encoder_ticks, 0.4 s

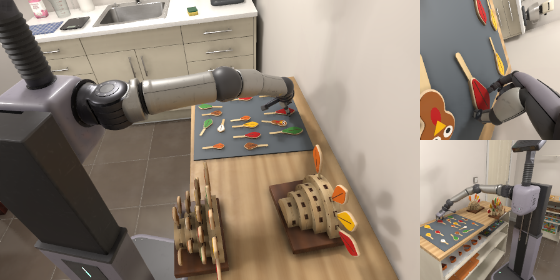R joints 95 67 39 49 -19 -23 -79, 518 -582 19, 9 -33 -94, 97 25 0, 26, tips 12 12 105, 13 64 105, 5 37 55, -8 34 50. Torso joints 824. Base. Camera -424 -561 712, 70 24 -67, 23 -97 -11
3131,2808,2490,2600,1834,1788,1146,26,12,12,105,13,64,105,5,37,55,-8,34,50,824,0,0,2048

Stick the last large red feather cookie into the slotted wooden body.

3233,2822,2418,2642,1775,1781,1205,11,13,18,104,13,59,105,5,37,56,-8,35,50,824,0,0,2048
